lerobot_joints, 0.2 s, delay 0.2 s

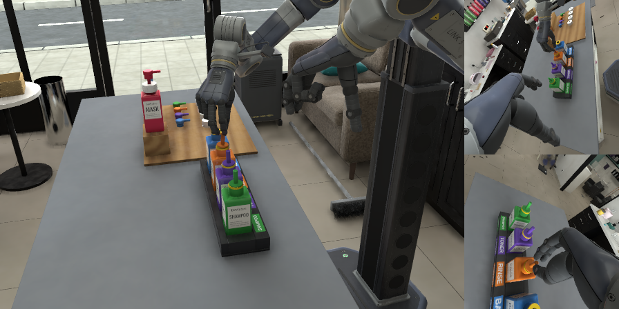R joints 6 52 -58 92 42 -78 8, 466 100 191, 1 2 -100, 57 82 2, 9, tips 15 32 124, 23 55 125, 6 58 125, -10 43 56, -22 42 51. L joints 85 82 -54 78 110 -108 -59, 381 447 351, 0 0 -100, -48 87 0, 96, tips 15 12 123, 23 -106 124, 6 -106 125, -10 -40 66, -21 -39 60. Torso joints 647. Base. Camera 683 1043 627, -22 -86 -46, -96 26 -3
{"right_j1.pos": 6.4, "right_j2.pos": 52.1, "right_j3.pos": -58.3, "right_j4.pos": 91.6, "right_j5.pos": 42.5, "right_j6.pos": -77.5, "right_j7.pos": 8.3, "right_grip.pos": 10, "right_thumb_x.pos": 15.2, "right_thumb_y.pos": 32.2, "right_thumb_z.pos": 124.1, "right_index_x.pos": 23.3, "right_index_y.pos": 54.7, "right_index_z.pos": 125.1, "right_middle_x.pos": 5.8, "right_middle_y.pos": 58.1, "right_middle_z.pos": 125.4, "right_ring_x.pos": -10.1, "right_ring_y.pos": 43.0, "right_ring_z.pos": 56.1, "right_little_x.pos": -21.9, "right_little_y.pos": 41.7, "right_little_z.pos": 51.1, "left_j1.pos": 84.9, "left_j2.pos": 82.0, "left_j3.pos": -54.4, "left_j4.pos": 77.7, "left_j5.pos": 110.1, "left_j6.pos": -107.6, "left_j7.pos": -59.4, "left_grip.pos": 100, "left_thumb_x.pos": 15.1, "left_thumb_y.pos": 12.3, "left_thumb_z.pos": 123.0, "left_index_x.pos": 23.2, "left_index_y.pos": -105.5, "left_index_z.pos": 124.3, "left_middle_x.pos": 5.9, "left_middle_y.pos": -106.2, "left_middle_z.pos": 125.3, "left_ring_x.pos": -10.1, "left_ring_y.pos": -40.0, "left_ring_z.pos": 65.8, "left_little_x.pos": -21.3, "left_little_y.pos": -38.5, "left_little_z.pos": 60.1, "t1.pos": 647.0, "forward.pos": 0.0, "left.pos": 0.0, "turn_left.pos": 0.0}

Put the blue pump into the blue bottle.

{"right_j1.pos": 17.8, "right_j2.pos": 51.0, "right_j3.pos": -56.5, "right_j4.pos": 101.5, "right_j5.pos": 47.0, "right_j6.pos": -85.0, "right_j7.pos": 5.5, "right_grip.pos": 33, "right_thumb_x.pos": 15.2, "right_thumb_y.pos": 23.0, "right_thumb_z.pos": 124.1, "right_index_x.pos": 23.4, "right_index_y.pos": 69.8, "right_index_z.pos": 125.1, "right_middle_x.pos": 5.8, "right_middle_y.pos": 70.2, "right_middle_z.pos": 125.3, "right_ring_x.pos": -10.0, "right_ring_y.pos": 39.9, "right_ring_z.pos": 62.9, "right_little_x.pos": -21.5, "right_little_y.pos": 39.8, "right_little_z.pos": 57.1, "left_j1.pos": 85.0, "left_j2.pos": 82.0, "left_j3.pos": -54.4, "left_j4.pos": 77.7, "left_j5.pos": 110.1, "left_j6.pos": -107.6, "left_j7.pos": -59.4, "left_grip.pos": 100, "left_thumb_x.pos": 15.1, "left_thumb_y.pos": 12.0, "left_thumb_z.pos": 123.1, "left_index_x.pos": 22.6, "left_index_y.pos": -105.7, "left_index_z.pos": 124.2, "left_middle_x.pos": 5.5, "left_middle_y.pos": -106.2, "left_middle_z.pos": 125.3, "left_ring_x.pos": -10.2, "left_ring_y.pos": -40.0, "left_ring_z.pos": 65.8, "left_little_x.pos": -20.7, "left_little_y.pos": -38.6, "left_little_z.pos": 60.5, "t1.pos": 647.1, "forward.pos": 0.0, "left.pos": 0.0, "turn_left.pos": 0.0}
